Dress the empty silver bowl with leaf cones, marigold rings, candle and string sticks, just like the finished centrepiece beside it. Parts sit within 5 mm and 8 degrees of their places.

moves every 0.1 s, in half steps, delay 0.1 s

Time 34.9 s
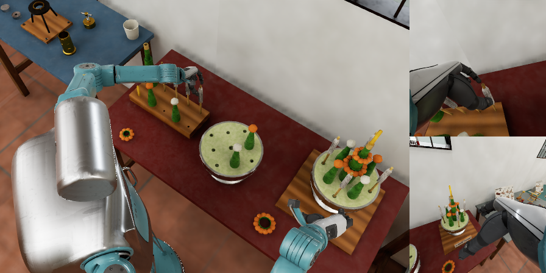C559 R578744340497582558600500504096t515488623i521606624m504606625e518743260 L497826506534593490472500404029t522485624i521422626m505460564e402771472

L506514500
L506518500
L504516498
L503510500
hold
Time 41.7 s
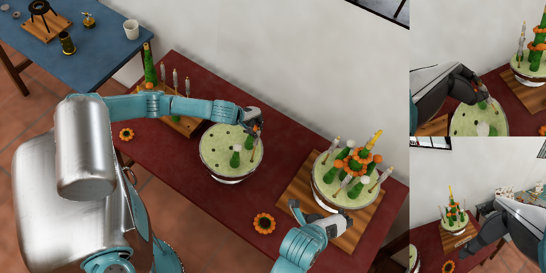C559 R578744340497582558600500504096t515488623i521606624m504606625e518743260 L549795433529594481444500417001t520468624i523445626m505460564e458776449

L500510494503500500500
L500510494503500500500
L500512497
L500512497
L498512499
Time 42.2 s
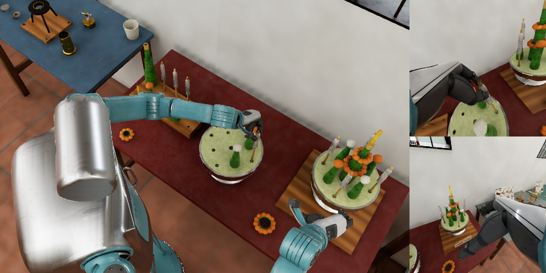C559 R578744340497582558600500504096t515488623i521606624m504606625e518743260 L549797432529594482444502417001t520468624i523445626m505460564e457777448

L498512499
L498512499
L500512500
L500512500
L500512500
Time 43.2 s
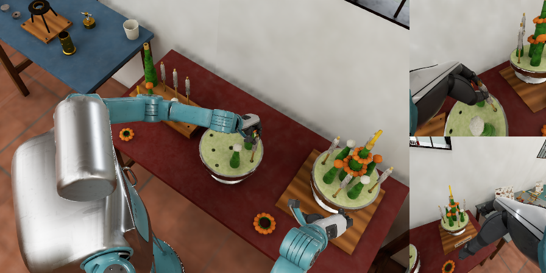C559 R578744340497582558600500504096t515488623i521606624m504606625e518743260 L549803431530594482444502417001t520468624i523445626m505460564e456779447

Lt501499500i500494500
Li500493500
Lt502499500i499493500
Lt502499501i500494500
Lt501500500i500500501
Lt499501500i499503500
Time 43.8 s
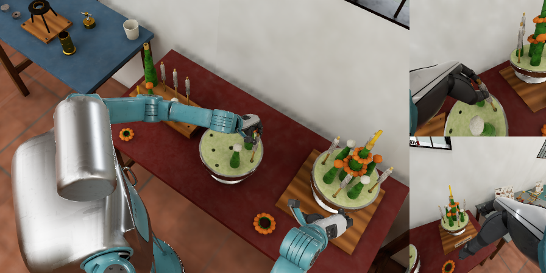C559 R578744340497582558600500504096t515488623i521606624m504606625e518743260 L549803431529594482444502417004t522467625i523436626m505460564e456779447

hold
hold
hold
Lt500508500i499493500
Lt500516500
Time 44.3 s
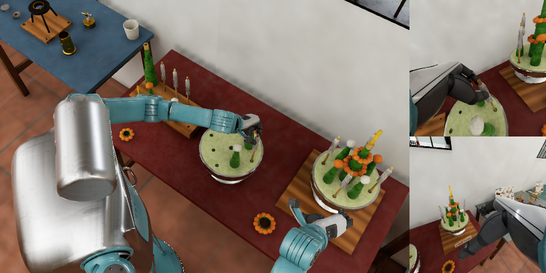C559 R578744340497582558600500504096t515488623i521606624m504606625e518743260 L549803431529594482444502417004t521468625i522440626m505460564e456779447

Lt500515500i499493500
Li500492500
Li500491500
Li500491500
hold
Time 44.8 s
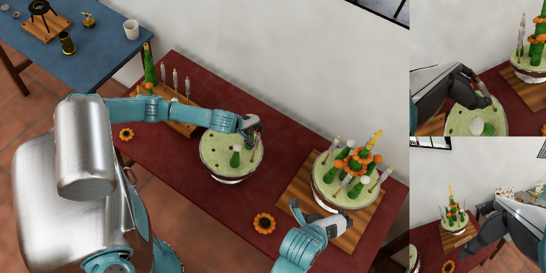C559 R578744340497582558600500504096t515488623i521606624m504606625e518743260 L549803431529594482444502417026t521484625i521426626m505460564e456779447

hold
hold
hold
hold
L485488511
L468478525500498500500e478494531
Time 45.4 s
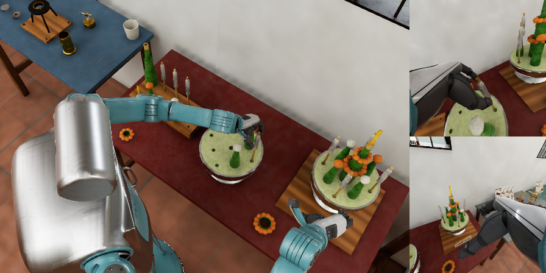C559 R578744340497582558600500504096t515488623i521606624m504606625e518743260 L548802432529594482444502417028t521485625i521422626m505460564e455779448

L446476548500492500500
L433480566500484500500
L425490578500476500500
L423500584499470502500
L421508585499466502500e433498538
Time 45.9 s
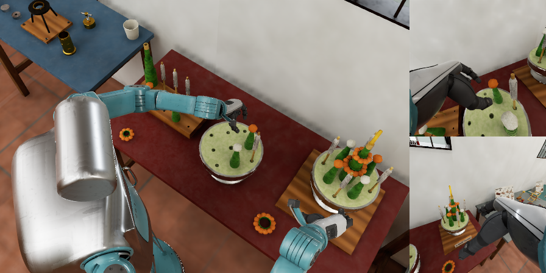C559 R578744340497582558600500504096t515488623i521606624m504606625e518743260 L529798451533594488461501408028t521485625i521422626m505460564e441780459

L423514587500464500500e433496535
L424516585500462500500e436496529
L424516585500462500500e438494526
L426514587500462500500
L426514587499462502500
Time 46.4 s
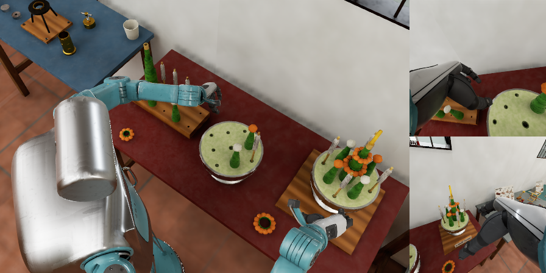C559 R578744340497582558600500504096t515488623i521606624m504606625e518743260 L511802472535593497490501401028t521485625i521422626m505460564e424778467

L426514584499462502500
L426516584500462500500
L426520584500462500500e447482515
L427520585500462500500e451480514
L429520586500464500500e454478511
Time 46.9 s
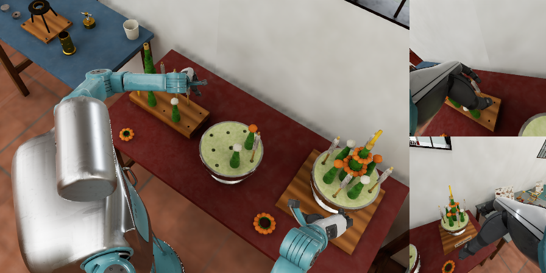C559 R578744340497582558600500504096t515488623i521606624m504606625e518743260 L492806494535593508524500403028t521485625i521422626m505460564e409774471

L431522583500470500500e455480509
L443528572500478500500e464484506
L459534560502486501500e475492502
L483542541502492501500
L502552525
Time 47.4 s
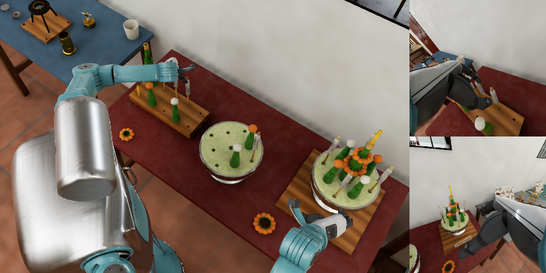C559 R578744340497582558600500504096t515488623i521606624m504606625e518743260 L479814512532593514541500409028t521485625i521422626m505460564e402772472

L514552515
L515548507
L512536505
L509522502
L504512501
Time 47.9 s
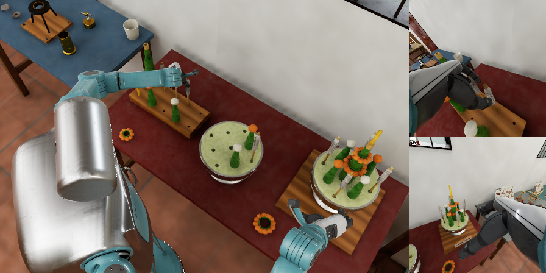C559 R578744340497582558600500504096t515488623i521606624m504606625e518743260 L483825514532594514541500409028t521485625i521422626m505460564e406777469

hold
hold
L500500500
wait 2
L503508503
L506516502
L506518502
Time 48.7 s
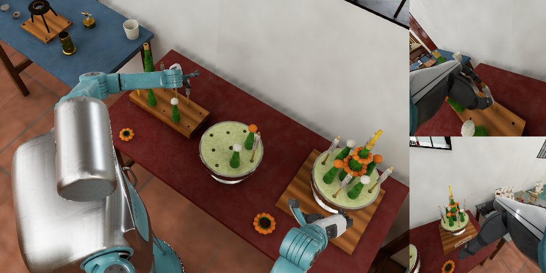C559 R578744340497582558600500504096t515488623i521606624m504606625e518743260 L483828514532593515541500409028t521485625i521422626m505460564e407778468

L506516502
hold
L503504500
hold
L500500500
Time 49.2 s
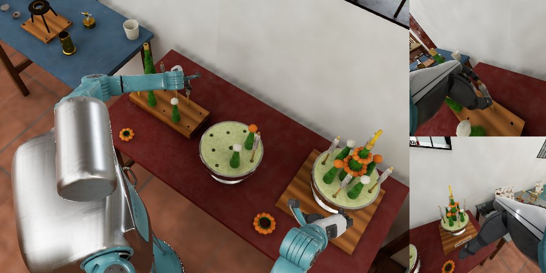C559 R578744340497582558600500504096t515488623i521606624m504606625e518743260 L484829515532593515541500409028t521485625i521422626m505460564e408779467

hold
Lt500484500i501509500
Lt499486500i502507501
Lt499485500i501507501
Lt500490500i500507501
hold
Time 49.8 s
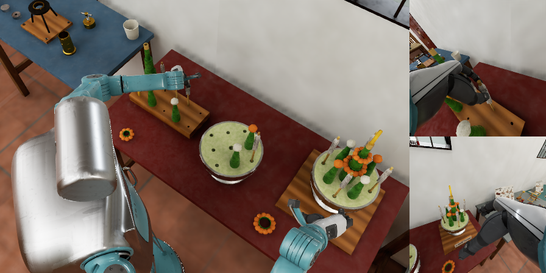C559 R578744340497582558600500504096t515488623i521606624m504606625e518743260 L484829515532593515541500409006t520467625i522433627m505460564e408779467

Li500507500
Li499509499
Li499509499
Li499509498
Lt500497499i499511497
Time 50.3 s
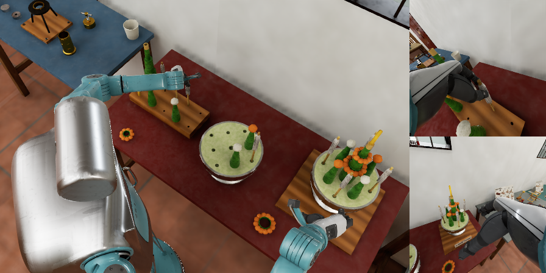C559 R578744340497582558600500504096t515488623i521606624m504606625e518743260 L484829515532593515541500409001t521467626i521441627m505460564e408779467

Lt501495498
Lt501492497
Lt500490496
L500498500t501487496
L500482500t502485495
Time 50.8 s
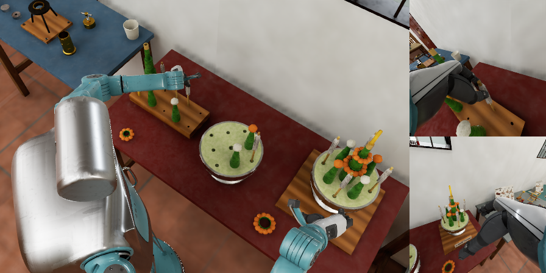C559 R578744340497582558600500504096t515488623i521606624m504606625e518743260 L484829515532593515541500409000t521467625i521443626m505460564e408779467

L500462500
L500446500e496476517
L503440497
L515438489500502500500
L531440479500508500500
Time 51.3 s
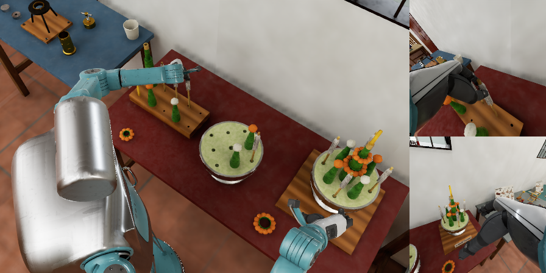C559 R578744340497582558600500504096t515488623i521606624m504606625e518743260 L486815513533593515540500408000t522464624i521441627m505460564e407774471

L551444465500518500500
L567446452498528499500
L573448449498534499500
L570452452500538500500
L569456454500540500500
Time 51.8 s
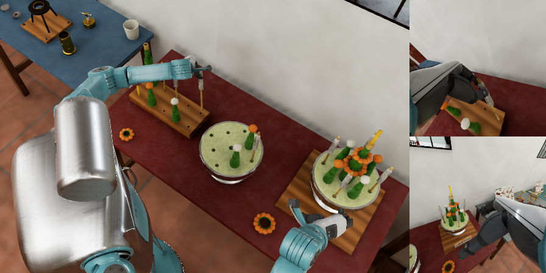C559 R578744340497582558600500504096t515488623i521606624m504606625e518743260 L501802502535593506517500401000t522464624i521441627m505460564e417773471

L570458452500540500500e539488504
L570456452500540500500
L570456452500540500500
L571458451498540499500
L570464449498538499500
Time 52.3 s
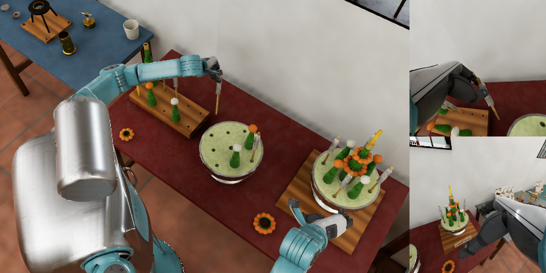C559 R578744340497582558600500504096t515488623i521606624m504606625e518743260 L519791489535594494481500402000t522464624i521441627m505460564e428771471

L571472445498538499500
L572480438498538499500
L570494431501532498500
L566508430501522498500
L548512444500512500500
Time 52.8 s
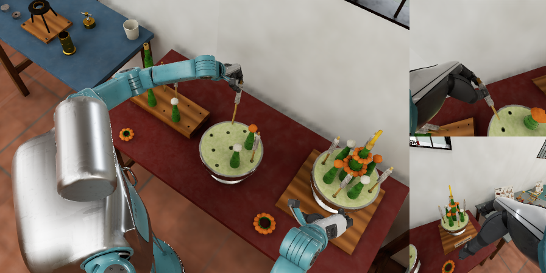C559 R578744340498582558600500504096t515488623i521606624m504606625e518743260 L539788471531593483453500412000t522464624i521441627m505460564e442770466

L530510462
L514506480
L508504491500500497500e504498498
L504502495
hold
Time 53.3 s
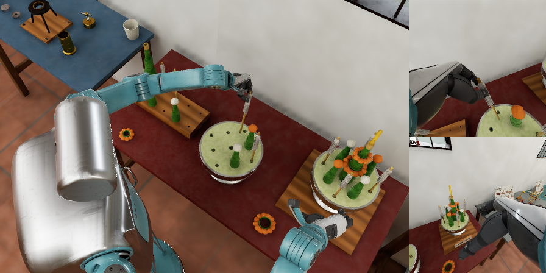C559 R578744340497582558600500504096t515488623i521606624m504606625e518743260 L542789467532593483452500412000t522464624i521441627m505460564e446771463

hold
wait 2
L503500503
L506500505
L508500507
L506500508
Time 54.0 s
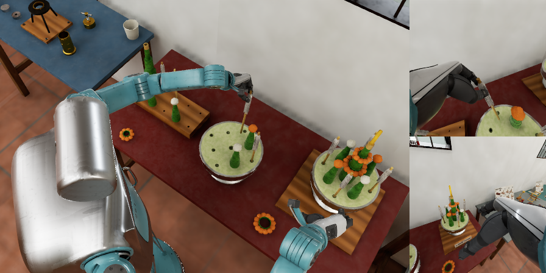C559 R578744340497582558600500504096t515488623i521606624m504606625e518743260 L543790468532593483452500412000t522464624i521441627m505460564e447771463

L508500509
L508500509
L509502508
L508502507
L508502507
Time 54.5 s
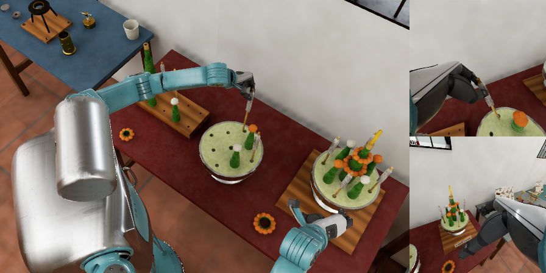C559 R578744340497582558600500504096t515488623i521606624m504606625e518743260 L545790470532593483452500412000t522464624i521441627m505460564e448770463

L508502507
L506506508
L506506508
L506508505
L505508504
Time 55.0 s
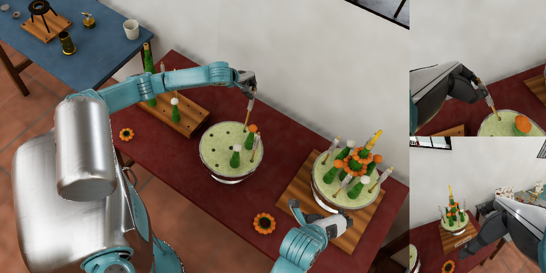C559 R578744340497582558600500504096t515488623i521606624m504606625e518743260 L547791472532593483452500412000t522464624i521441627m505460564e449770462

L503510503
L502512501
L500512500
L498512499
L498510496503500500500
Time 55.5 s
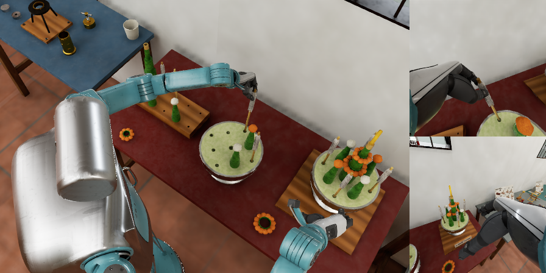C559 R578744340497582558600500504096t515488623i521606624m504606625e518743260 L547794472532593483452500412000t522464624i521441627m505460564e449771462

L497506492504500498500
L493504489504500498500
L493502489505500497500
L495502490505500497500
L495502490505500497500
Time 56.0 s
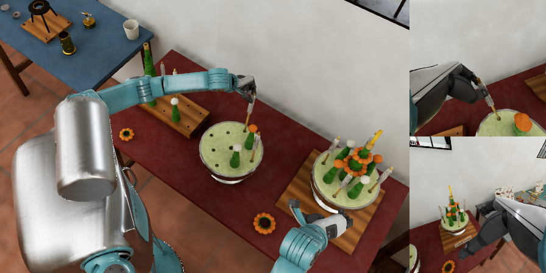C559 R578744340497582558600500504096t515488623i521606624m504606625e518743260 L546795470534593487452505412000t522464624i521441627m505460564e447773461

L493504489507500498500
L495502488507500498500
L495502488504500498500
L496502489504500498500
L495504490505500497500
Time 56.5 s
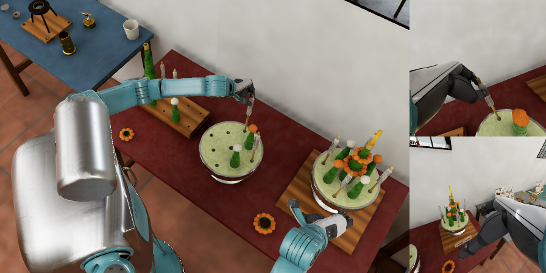C559 R578744340497582558600500504096t515488623i521606624m504606625e518743260 L545796467536593491452510413000t522464624i521441627m505460564e446774461

L493504489505500497500
L495504490504500498500
L497506492504500498500
L498510493
L498510496
